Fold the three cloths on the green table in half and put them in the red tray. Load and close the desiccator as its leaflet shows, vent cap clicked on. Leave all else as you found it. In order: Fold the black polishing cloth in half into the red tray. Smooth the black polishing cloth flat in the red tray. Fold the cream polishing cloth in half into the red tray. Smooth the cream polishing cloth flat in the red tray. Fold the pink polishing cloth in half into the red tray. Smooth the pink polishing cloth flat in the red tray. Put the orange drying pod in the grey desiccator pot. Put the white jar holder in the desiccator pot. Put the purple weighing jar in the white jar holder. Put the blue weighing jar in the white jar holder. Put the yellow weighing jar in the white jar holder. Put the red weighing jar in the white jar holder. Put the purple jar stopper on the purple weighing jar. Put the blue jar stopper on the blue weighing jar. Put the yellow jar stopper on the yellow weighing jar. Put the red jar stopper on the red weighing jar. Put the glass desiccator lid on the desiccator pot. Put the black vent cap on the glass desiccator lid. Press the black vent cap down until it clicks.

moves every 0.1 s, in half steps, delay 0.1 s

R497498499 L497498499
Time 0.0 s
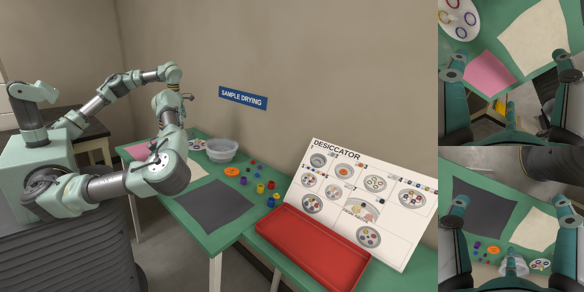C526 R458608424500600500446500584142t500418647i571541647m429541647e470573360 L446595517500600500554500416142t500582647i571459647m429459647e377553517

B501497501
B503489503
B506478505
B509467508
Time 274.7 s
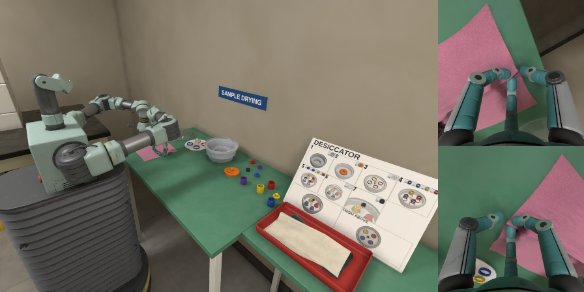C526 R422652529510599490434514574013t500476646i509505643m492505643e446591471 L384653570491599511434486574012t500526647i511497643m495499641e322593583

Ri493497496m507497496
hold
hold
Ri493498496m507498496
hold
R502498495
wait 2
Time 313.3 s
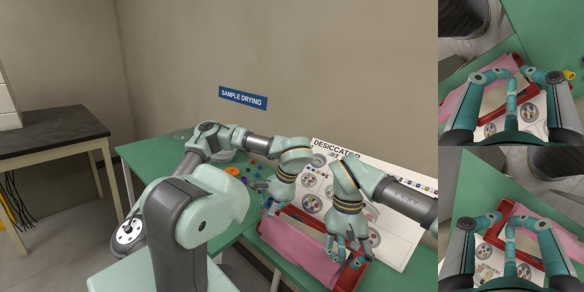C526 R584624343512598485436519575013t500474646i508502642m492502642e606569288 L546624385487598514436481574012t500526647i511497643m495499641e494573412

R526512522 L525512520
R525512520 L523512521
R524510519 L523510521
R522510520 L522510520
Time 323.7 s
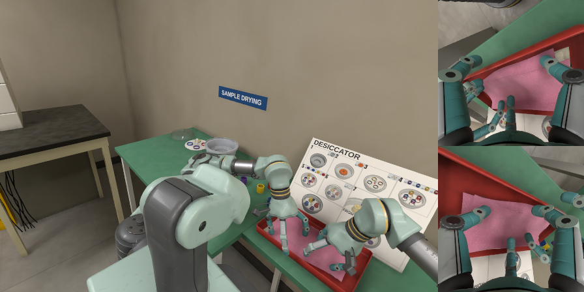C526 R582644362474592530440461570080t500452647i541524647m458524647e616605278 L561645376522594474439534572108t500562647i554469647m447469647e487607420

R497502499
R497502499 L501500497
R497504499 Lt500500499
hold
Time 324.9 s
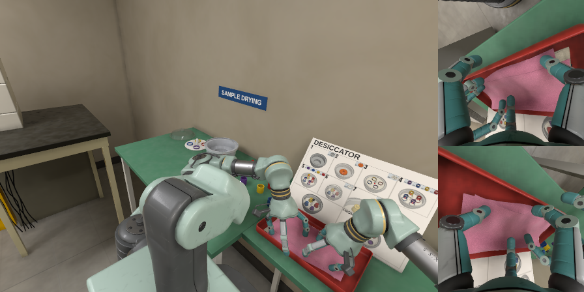C526 R582645362474592529440461570080t500452646i541524647m458524647e616606279 L561645376522594474439534572108t500562646i554469647m447469647e487608420

R504502491
R504502491 L498500497
R504504491
R506504490t500496500 L497500499
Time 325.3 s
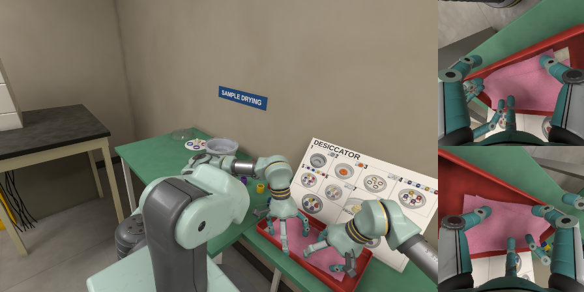C526 R583645361474592529440461570079t500454647i541524647m458524647e616606278 L561645376522594474439534572107t500561647i554469647m447469647e487607420

R506504490t500495500
R506504490t500494500 Lt500501500
R506504490t500493501
R506504490t500492501
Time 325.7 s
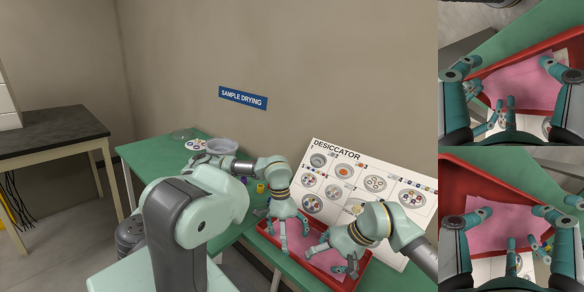C526 R583646360474592530440461570078t500456646i541524647m458524647e617606276 L561645376522594474439534572107t500560647i554469647m447469647e487607420

R505506488t500491501
L499500498t500503499
Rt500490501
Rt500489501
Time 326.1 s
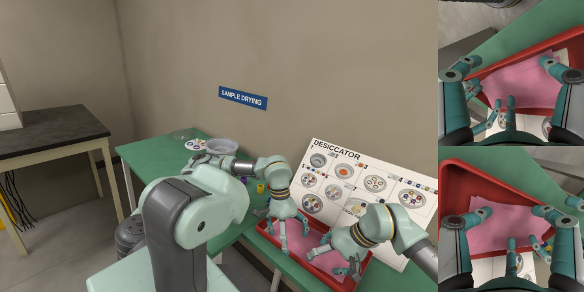C526 R584646359474592530440461570078t500455646i541524647m458524647e617606275 L561645376522594474439534572107t500560647i554469647m447469647e487608420

Lt500504500
Rt500488500 Lt500504500
Rt500488500
R502502495t500487500 L499494498t500504500
R503490496e499492498 L499484498t500505500e500488500
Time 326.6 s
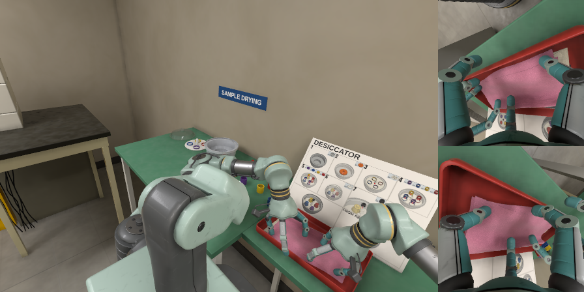C526 R584646359474592530440461570080t500453646i541524647m458524647e617606275 L561646376522594474439534572107t500561647i554469647m447469647e487608420

R503474496e501474497 L499468498e498472501
R501454497e500460500 L499448498t500502500e500456500
R498442497t500501501e500450500 L499438498t500498500e502448499
R498436497t500508500e499446503 L499436498t500497500e502446499
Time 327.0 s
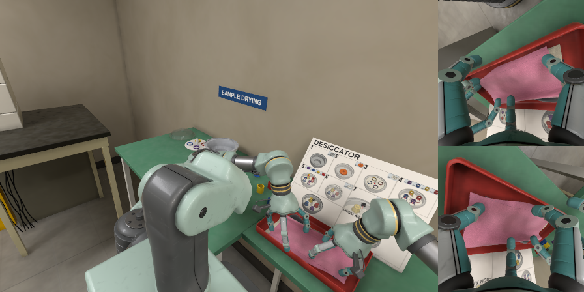C526 R585641359474592529440461570087t500442647i541524647m458524647e617602275 L561640376522594474439534572110t500565647i554469647m447469647e487603420

R499440498t500509500e499446503 L499442498e502446499
R499444498e499448503 L499444498e502448499
R499444498t500503500e499448503 L499444498e502448499
R497444499e499448503 L499444498e502448499
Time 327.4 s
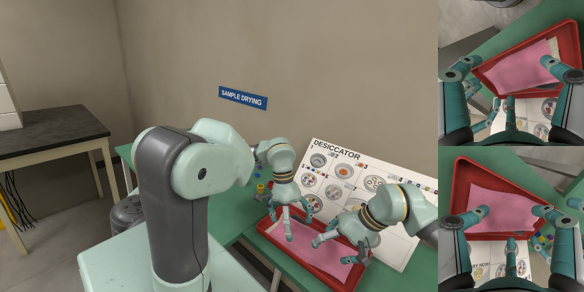C526 R585630358474592530440461570081t500451647i541524647m458524647e617592275 L561629376522594474439534572108t500563647i554469647m447469647e487593420

R499450498e499450503 L498450497e500450500
R499462498e499462503 L498462497e502460499
Re499478503
Re499494503 Le502496499
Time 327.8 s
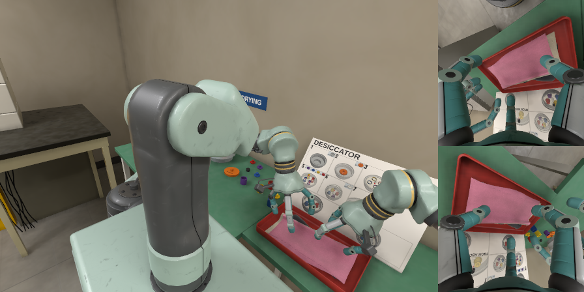C526 R585622359474592530440461570081t500452647i541524647m458524647e617583275 L561621376522594474439534572108t500563647i554469647m447469647e487584420

hold
hold
hold
hold
B500501500
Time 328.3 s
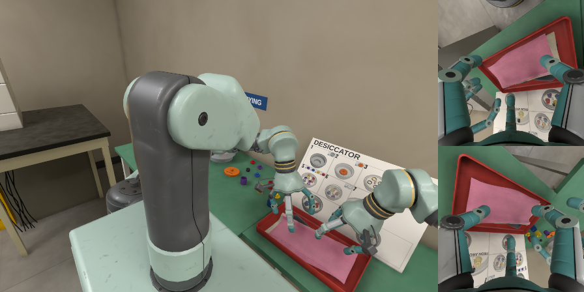C526 R585622359474592530440461570081t500452647i541524647m458524647e617582274 L561621376522594474439534572108t500563647i554469647m447469647e487583420

B497509500
B493522501
B489537501
B486549501
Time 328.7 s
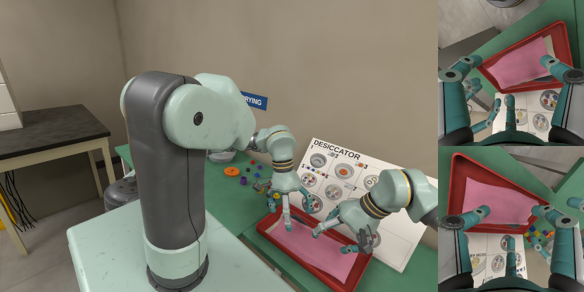C526 R582622361473592530441460570081t500452647i541524647m458524647e614582277 L557621378521594475439533572108t500563647i554469647m447469647e483583422

B484558502
B483560502
B484557502
B486549501
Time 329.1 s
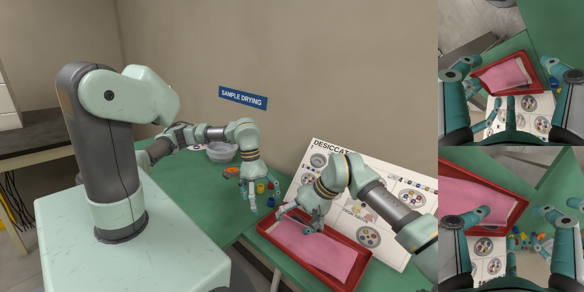C526 R558622376474592529440461569081t500452647i541524647m458524647e595582290 L534621393523594474439534571108t500563647i554469647m447469647e463583435

B489537501
B493522501
R505498493 B497509499
B498508494
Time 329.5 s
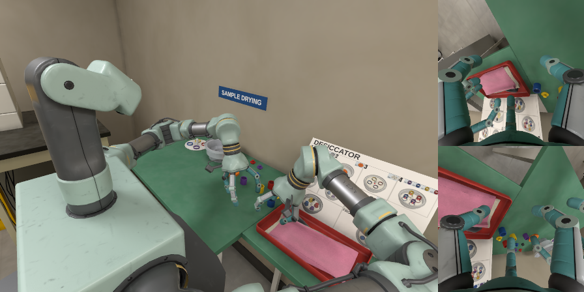C526 R547622384474592529440461569081t500452647i541524647m458524647e581582299 L522621401523594474439534571108t500563647i554469647m447469647e450583444

L504498495 B497517486
B495530477
B493541468
B491551461
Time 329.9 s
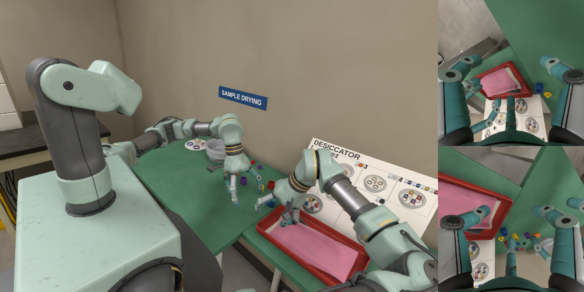C526 R546622383475592531443460572081t500452647i541524647m458524647e576582299 L523621401520594474442533574108t500563647i554469647m447469647e449583448

B490558456
B490563452
B490566449
B489567447
